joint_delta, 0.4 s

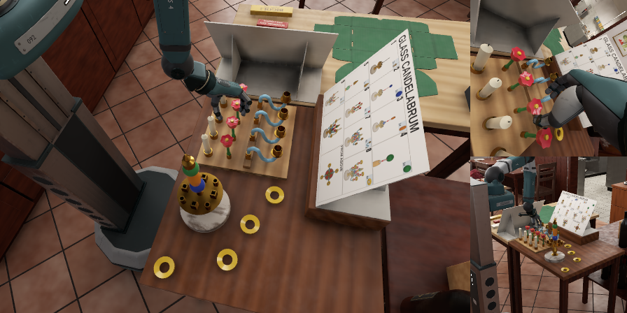R joints -18 70 118 -46 -17, 471 141 154, 9 -15 -98, 85 52 0, 54, tips 15 12 124, 21 81 125, 4 81 125. Torso joints 936. Base. Camera 626 -380 799, -15 50 -86, 98 21 -5

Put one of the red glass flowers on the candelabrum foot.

R498528476497501501t500500500i501500500 B500500500
